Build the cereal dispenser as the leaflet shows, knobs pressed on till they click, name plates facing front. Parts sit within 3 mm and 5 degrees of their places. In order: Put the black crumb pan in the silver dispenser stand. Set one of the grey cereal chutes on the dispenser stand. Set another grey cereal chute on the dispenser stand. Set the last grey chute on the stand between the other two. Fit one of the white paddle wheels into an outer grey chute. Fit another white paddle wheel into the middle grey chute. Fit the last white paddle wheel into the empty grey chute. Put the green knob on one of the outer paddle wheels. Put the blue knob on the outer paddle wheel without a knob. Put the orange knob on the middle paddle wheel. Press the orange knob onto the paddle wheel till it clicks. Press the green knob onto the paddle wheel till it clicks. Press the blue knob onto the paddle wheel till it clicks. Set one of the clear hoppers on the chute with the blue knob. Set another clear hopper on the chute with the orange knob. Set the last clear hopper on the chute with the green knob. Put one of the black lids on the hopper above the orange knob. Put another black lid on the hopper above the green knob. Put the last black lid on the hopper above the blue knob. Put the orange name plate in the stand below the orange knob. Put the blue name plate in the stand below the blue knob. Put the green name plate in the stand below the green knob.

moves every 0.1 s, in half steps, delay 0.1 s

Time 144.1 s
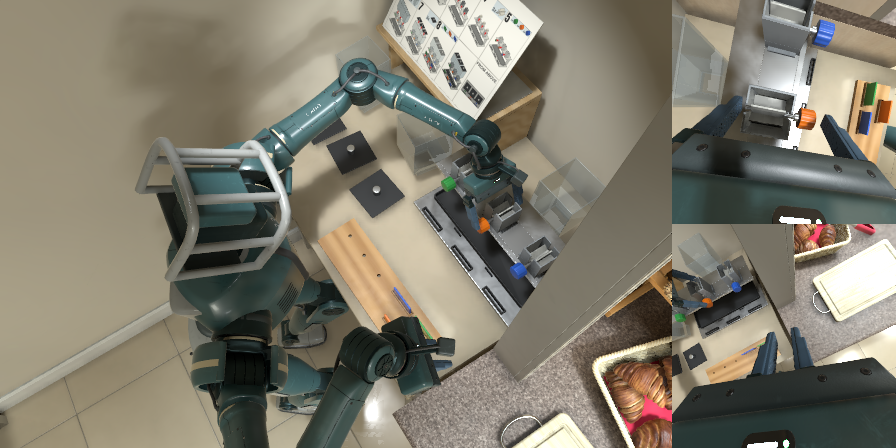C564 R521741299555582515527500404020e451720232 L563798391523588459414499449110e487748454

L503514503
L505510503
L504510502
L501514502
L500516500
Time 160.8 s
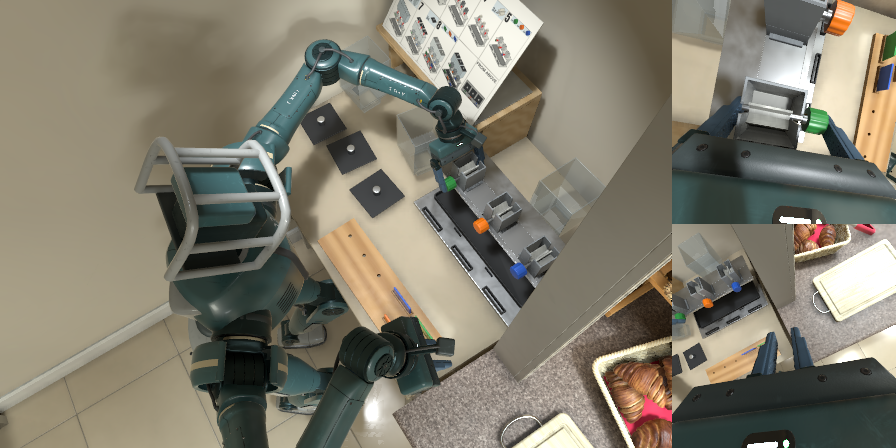C564 R521741299555582515527500404020e451719232 L547805420523588459414499449103e466753474

L493500495
L493500495
L496500498500500500510
hold
hold
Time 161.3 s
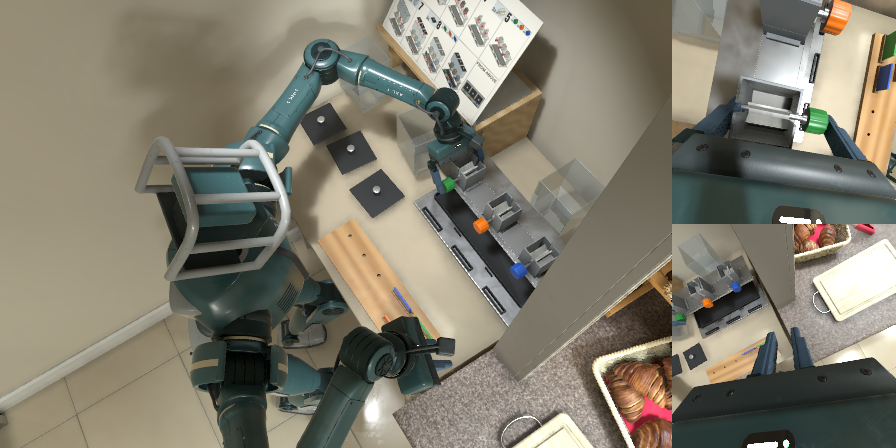C564 R521741299555582515527500404020e451719232 L546805420524588459414500449110e465753475

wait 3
L500488500
L500472500
L500448500
L503432497e503474495
L508434488e509470489
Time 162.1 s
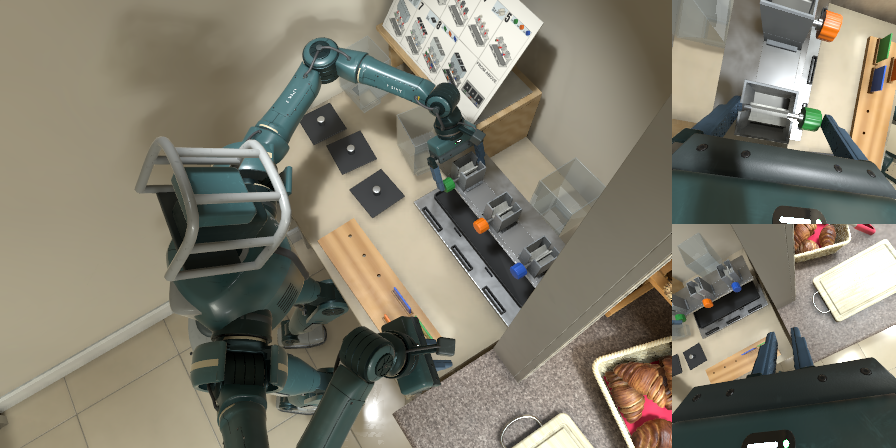C564 R521741299555582515527500404020e451719232 L546797420524588459414500449110e465750475

L516446473
L532460451
L543470428
L551480416
L553486411
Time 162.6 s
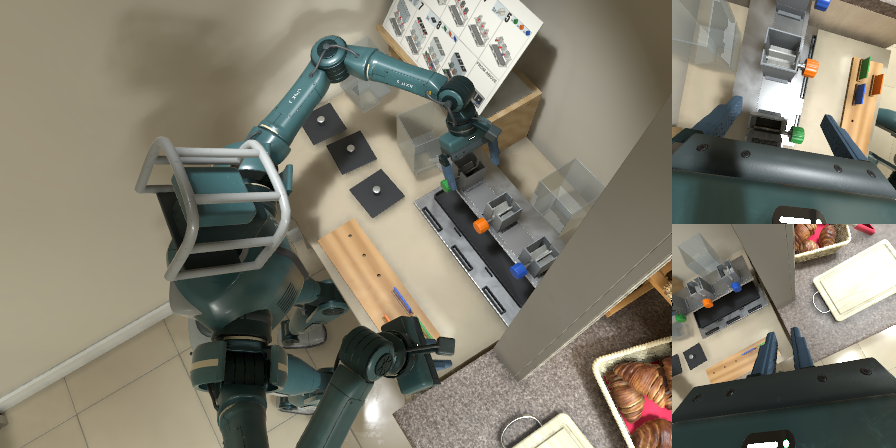C564 R521741299555582515527499404020e451720232 L553785407523588459414499449110e477744464

L554492410
L554494410
L554496410500500497500e555490417
L553498411e550490411
L554502413
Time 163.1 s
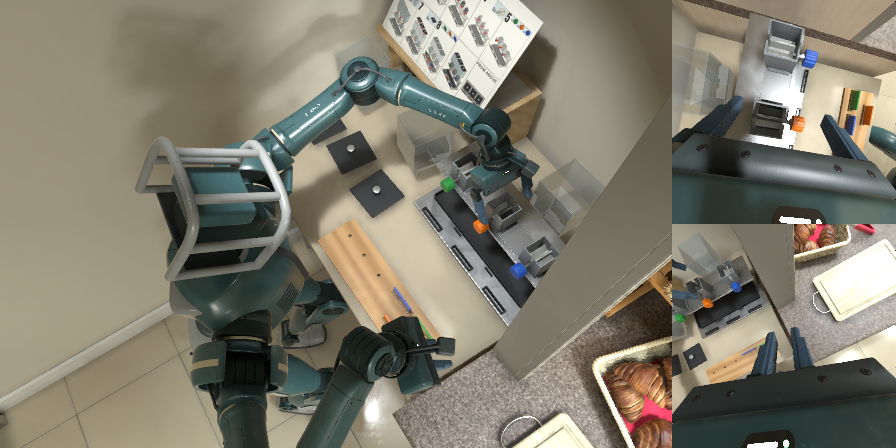C564 R521741299555582515527499404020e451719232 L568783383523588459414499449110e493741442

L553508414
L545518424502500499500
L537526439
L524528463
L511526485
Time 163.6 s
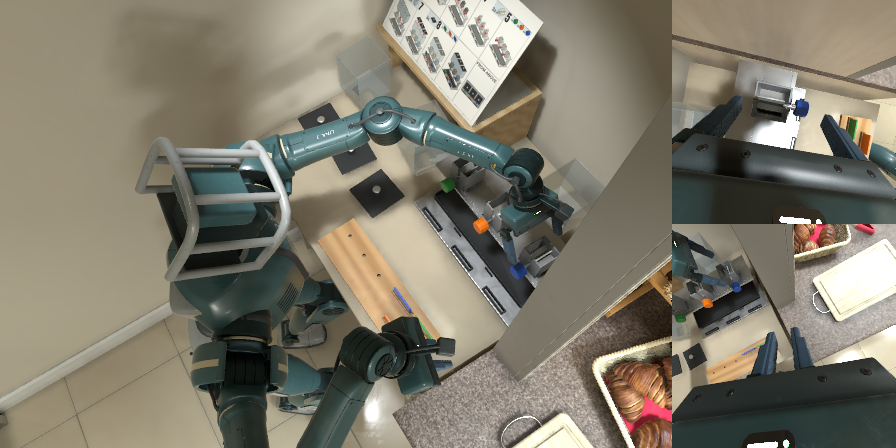C564 R521741299555582515527500404020e451720232 L580788362523589460414499449110e501745420

L504516499
hold
hold
hold
hold
L497508500
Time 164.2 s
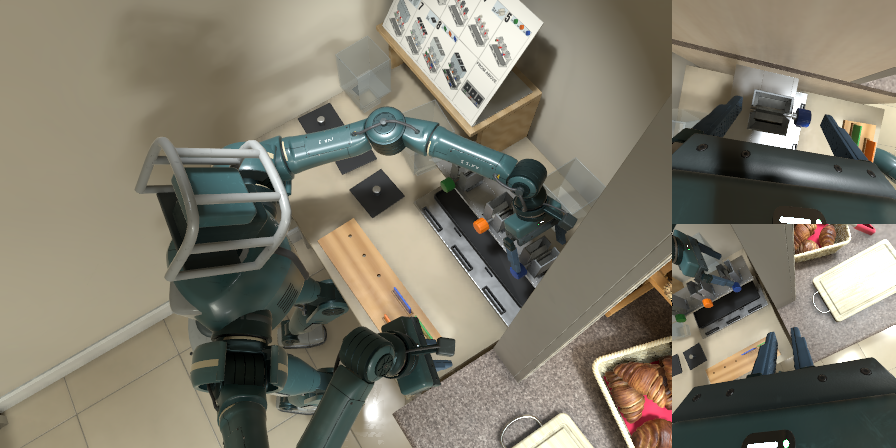C564 R521741299555582515527500404020e451720232 L580791362524588460414500449110e501747419

L496520498498500501500
L497538500
L499546498
L499542498
L500528500
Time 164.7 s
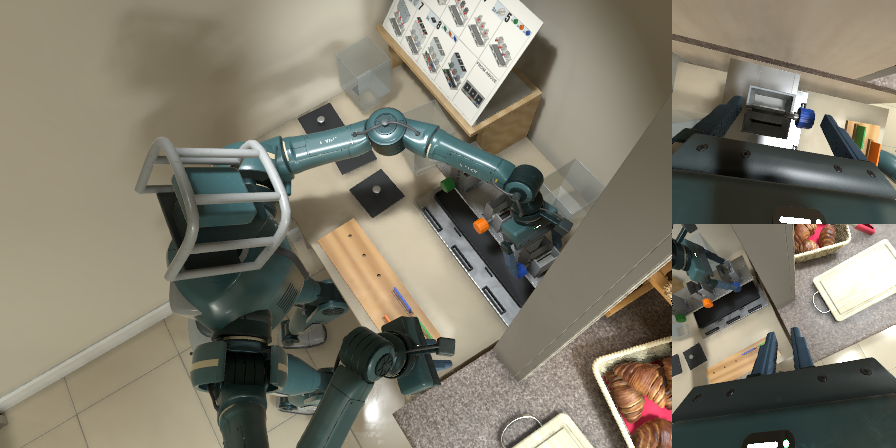C564 R521741299555582515527500404020e451720232 L580799361523588459414499449110e502751421

L504516505
L507510505
L504514502498502501500
L500518500
L499522498
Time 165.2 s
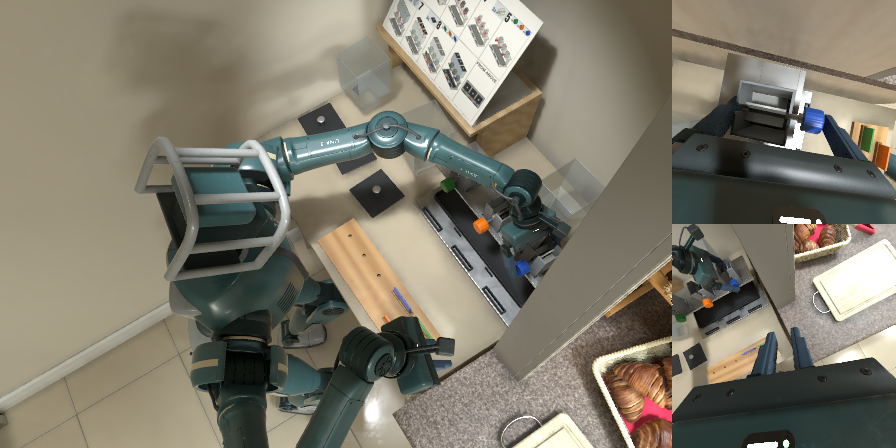C564 R521741299555582515527500404020e451720232 L581802362524588458414499449110e502753421

L502518499
L499510498
hold
hold
hold
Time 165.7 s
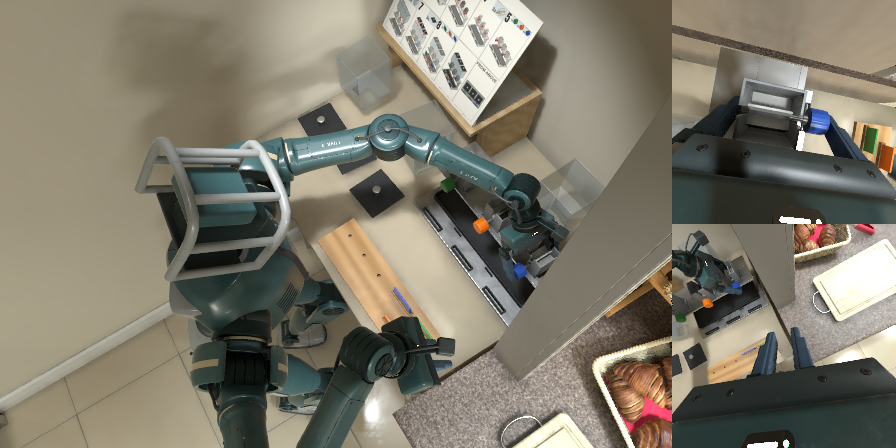C564 R521741299555582515527500404020e451720232 L581806362523588458414498450110e502755420

L500498500500500500460
L500498500500500500460
L500500500500500500460
L500500500500500500460
L500500500500500500460
L500500500500500500460
L500500500500500500460
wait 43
L501500502
L504500502
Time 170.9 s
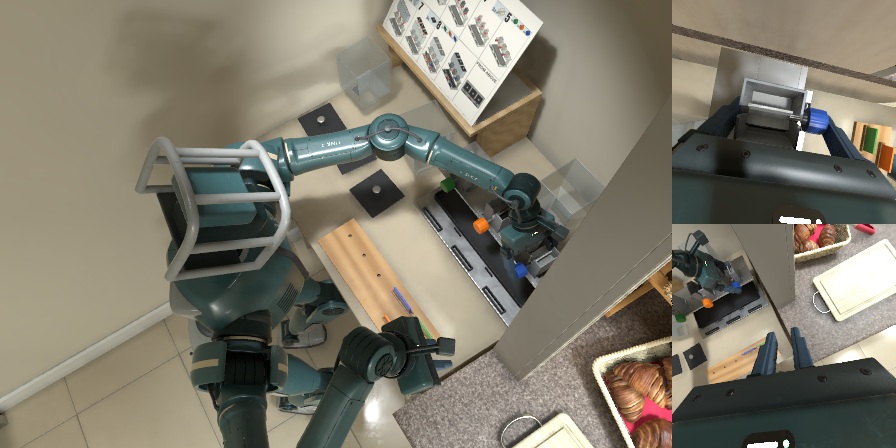C564 R521741299555582515527500404020e451720232 L581806362523588458414498450103e502754420

L504500502
hold
hold
hold
L499500498
L493500495
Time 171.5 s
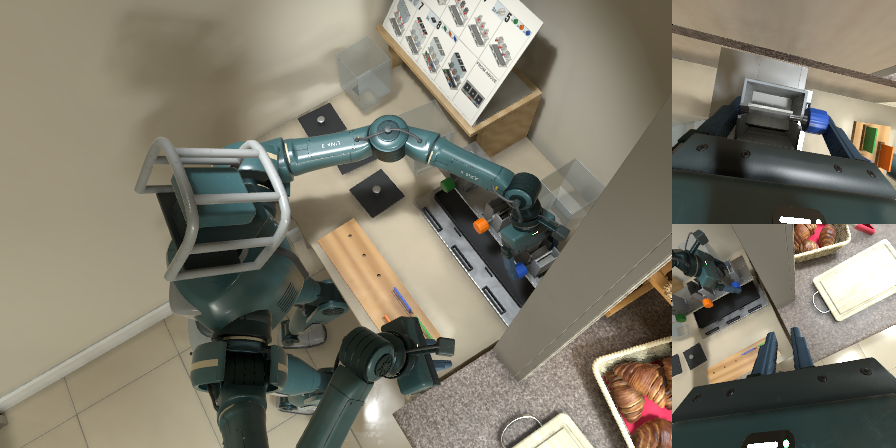C564 R521741299555582515527500404020e451720232 L581806362523588458414498450103e502755420

hold
L496500498500500500510
hold
hold
hold
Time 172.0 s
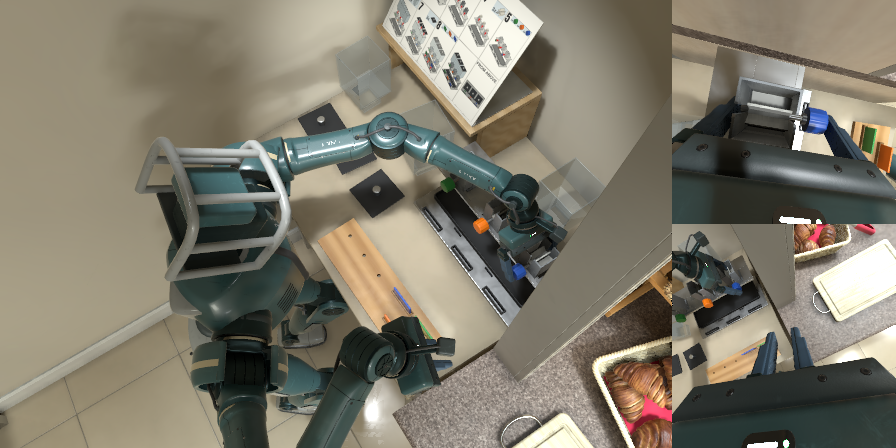C564 R521741299555582515527500404020e451720232 L580806361523588458414498450110e502754421

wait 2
L500488500
L500470500
L502444499
L501428502500498500500
L505432514503486500500
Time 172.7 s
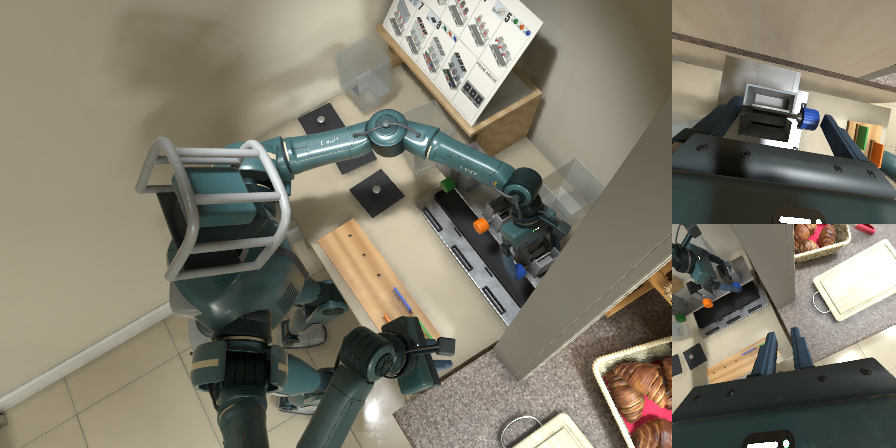C564 R521741299555582515527500404020e451720232 L580795361523588458414498449110e501749421

L508450527506474500500
L509468535507468502500
L510480539507466502460
L510488539507464499460
L511492540506464498460
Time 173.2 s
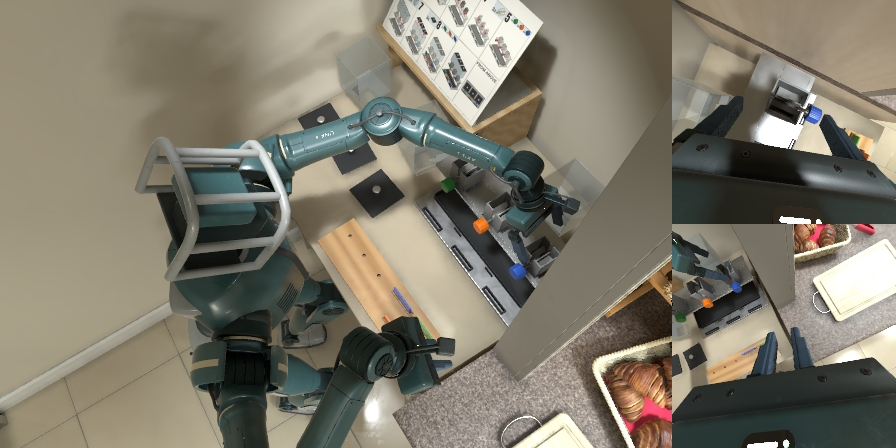C564 R521741299555582515527500404020e451720232 L582787369531590470430501429103e500742423

L510492542506464498460
L510494542506464498460e491476508
L511496540505464496460e491476505
L513494542503464495460
L510496542502464493463
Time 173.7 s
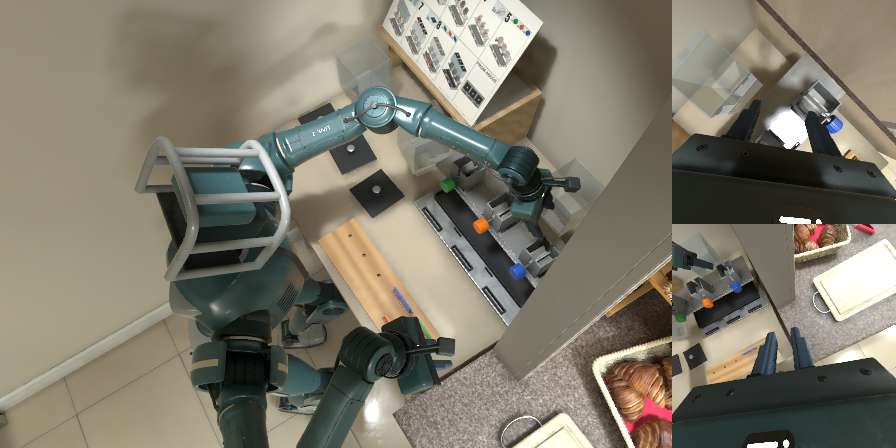C564 R521741299555582515527500404020e451719232 L585785382542590489461507408053e497736426

L510496542502464493500
L510498542503464492500
L510496542502464490500
L510498542501464489500
L510498542501466489500
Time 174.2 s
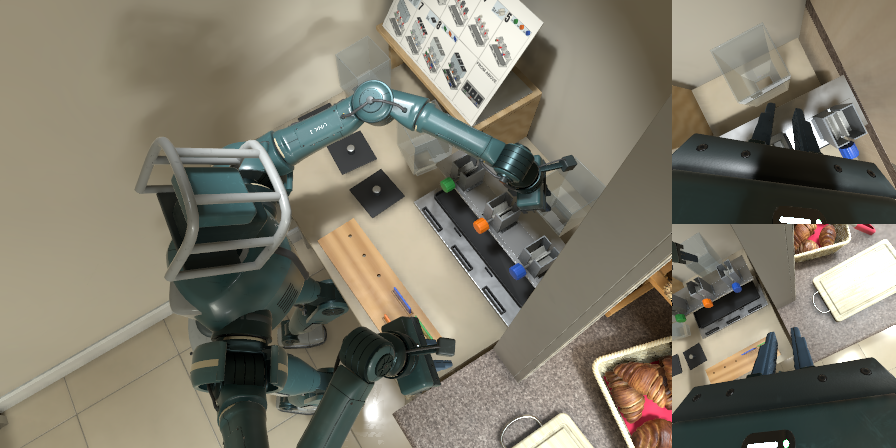C564 R521741299555582515527500404020e451720232 L588784392549587504491510401025e496733427

L510500542499466487500
L508500543499466487500
L508502543500466484500
L509502540500466484500e499506508
L509504540498468483500e502510509
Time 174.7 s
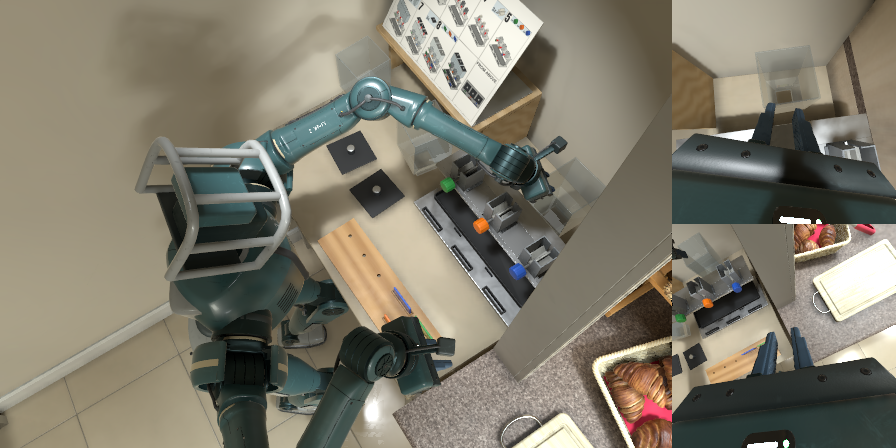C564 R521741299555582515527500404020e451719232 L591784404557579523527508404025e495731429

L509508540498468483500e502514509
L507514536498470483500e505520509
L508520530498474483500
L504524523499482487500
L502526511500492494500
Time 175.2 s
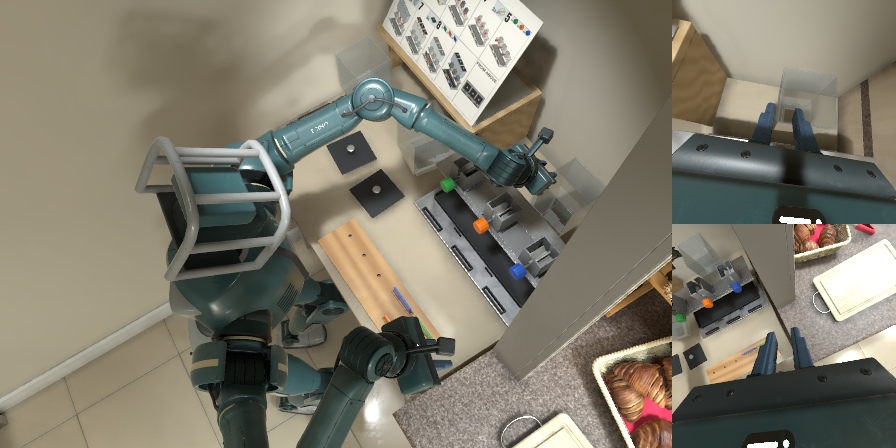C564 R521741299555582515527500404020e451719232 L593788413560572535550501413025e495735431

L501516504
hold
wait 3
L505508503499498498500
L512518508497498500500
L526534515497498500500
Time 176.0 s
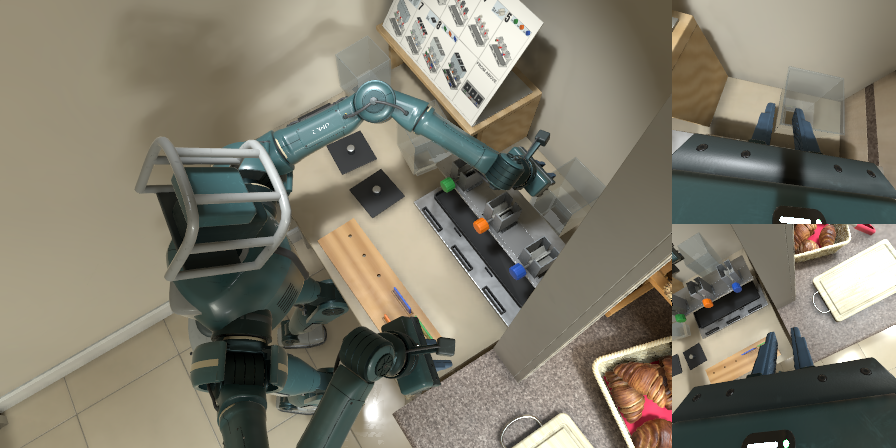C564 R521741299555582515527500404020e451719232 L594792415560571537553499415025e497738431

L536544519497498500500
L537548521
L534542521
L522526513500500500500
L511512506
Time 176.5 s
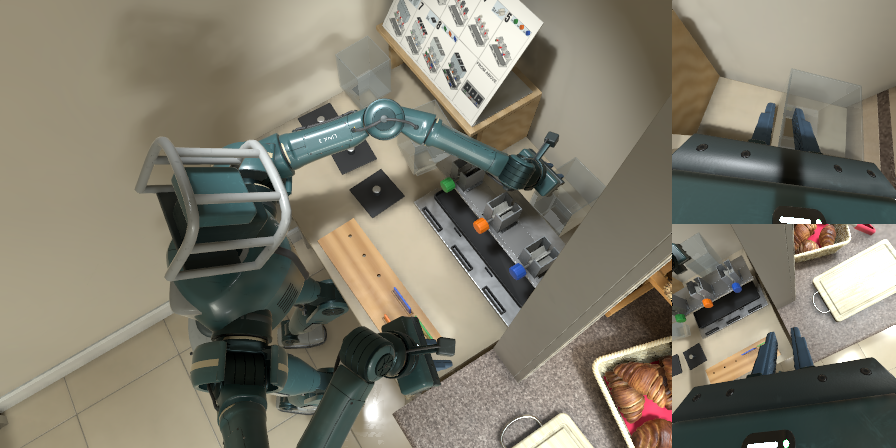C564 R521741299555582515527500404020e451719232 L602803420560572536554498416025e501749425

hold
hold
L500500500500500500494
hold
hold
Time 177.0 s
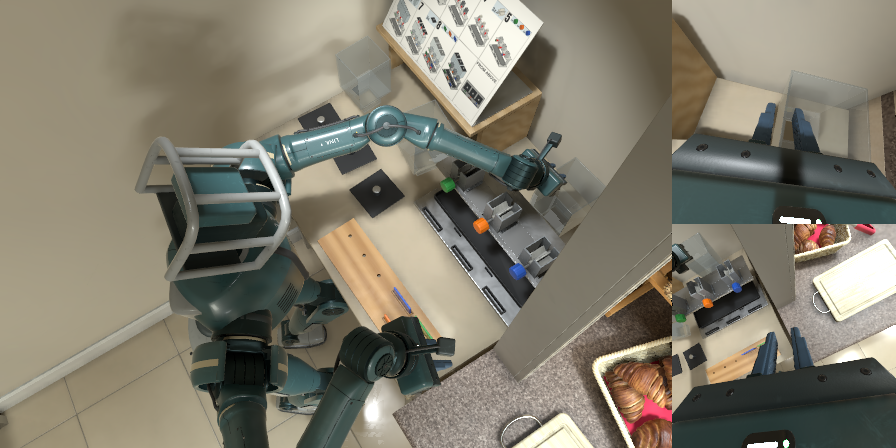C564 R521741299555582515527500404020e451719232 L603804420560572536554498416019e501750425

L500500500500500500494
hold
L500500500500500500496
hold
L500500500500500500497
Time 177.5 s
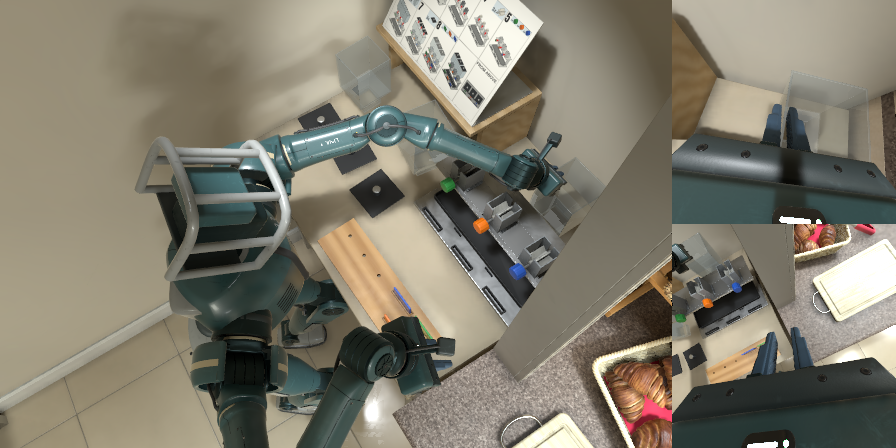C564 R521741299555582515527500404020e451719232 L603804420560572536554498416009e501750425

hold
L500500500500500500497
hold
hold
L500500500500500500504
